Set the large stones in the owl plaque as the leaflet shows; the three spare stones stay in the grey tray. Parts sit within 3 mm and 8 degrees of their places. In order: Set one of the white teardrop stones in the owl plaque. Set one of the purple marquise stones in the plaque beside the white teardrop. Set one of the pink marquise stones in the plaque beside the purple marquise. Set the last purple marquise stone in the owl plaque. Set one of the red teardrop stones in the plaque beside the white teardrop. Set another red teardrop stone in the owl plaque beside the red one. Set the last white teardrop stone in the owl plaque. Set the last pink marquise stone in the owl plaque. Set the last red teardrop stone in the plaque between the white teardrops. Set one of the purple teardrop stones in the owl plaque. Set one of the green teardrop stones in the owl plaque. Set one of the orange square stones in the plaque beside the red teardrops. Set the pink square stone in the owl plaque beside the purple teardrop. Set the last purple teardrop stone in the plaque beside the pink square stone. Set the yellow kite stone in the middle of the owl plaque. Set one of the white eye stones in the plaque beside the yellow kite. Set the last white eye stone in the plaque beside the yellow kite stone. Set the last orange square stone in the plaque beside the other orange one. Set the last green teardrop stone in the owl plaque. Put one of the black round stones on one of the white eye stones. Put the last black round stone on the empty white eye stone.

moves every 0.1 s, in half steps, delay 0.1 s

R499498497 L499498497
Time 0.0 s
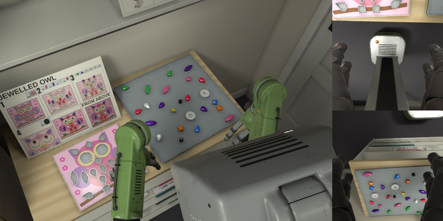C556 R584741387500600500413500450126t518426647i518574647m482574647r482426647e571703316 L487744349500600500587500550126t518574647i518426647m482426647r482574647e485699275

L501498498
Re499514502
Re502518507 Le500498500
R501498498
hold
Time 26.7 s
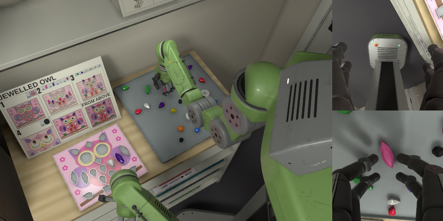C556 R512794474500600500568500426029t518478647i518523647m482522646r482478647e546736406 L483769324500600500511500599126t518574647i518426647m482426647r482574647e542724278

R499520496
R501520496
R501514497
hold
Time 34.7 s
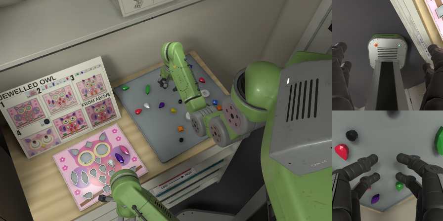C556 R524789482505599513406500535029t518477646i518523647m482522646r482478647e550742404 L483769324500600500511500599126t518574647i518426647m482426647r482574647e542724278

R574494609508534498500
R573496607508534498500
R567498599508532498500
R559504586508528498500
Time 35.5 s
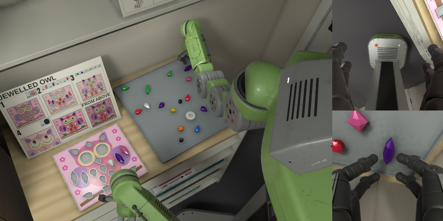C556 R546792515513598515424500565029t518477646i518523647m482522646r482478647e553725430 L483769324500600500511500599126t518574647i518426647m482426647r482574647e542724278

R500504500502500499500
hold
hold
hold
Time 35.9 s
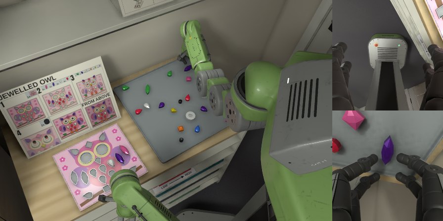C556 R546792515513598515424500566029t518477646i518523647m482522646r482478647e553724430 L483769324500600500511500599126t518574647i518426647m482426647r482574647e542724278

R501510497500502500500t500499500m500501500r500499500
R501520496500504500500
R501522496
R501514497
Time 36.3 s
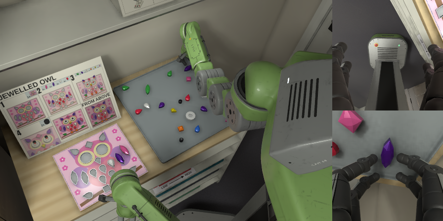C556 R546796515514598515426500567030t518476646i518523647m482523646r482477647e552724431 L483769324500600500511500599126t518574647i518426647m482426647r482574647e542724278

R501506497
hold
Ri500501500
hold
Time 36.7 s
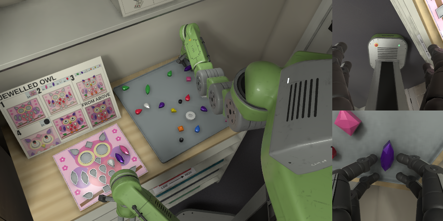C556 R546797515513598515426500567030t518476646i518523647m482523646r482477647e552724431 L483769324500600500511500599126t518574647i518426647m482426647r482574647e542724278

Rt500502500i500497500m500498500r500503500
Rt500504500i500495500m500496500r500505500
Rt500504500
Rt500504500i500495500m500496500r500505500
Rt500504500i500495500m500496500r500505500
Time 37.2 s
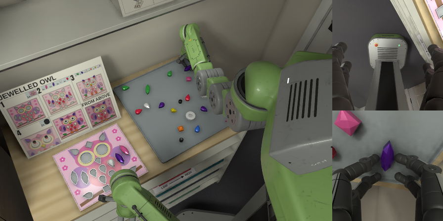C556 R545797515513598515426500567022t518481646i518519647m482519646r482482647e552724431 L483769324500600500511500599126t518574647i518426647m482426647r482574647e542724278

Rt500504500m500496500
Rt500502499i500496498m500497499r500503498
Ri500495498r500502499
R501496497t500503499i500494498m500497499r500504499
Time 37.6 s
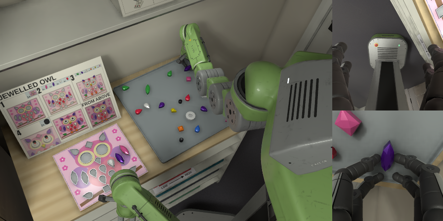C556 R546797515513598515426500567019t518482646i518517646m482515646r482486645e552724431 L483769324500600500511500599126t518574647i518426647m482426647r482574647e542724278

R502484499
R501472497t500504499
R495464489501498502500
R486466475500496500500
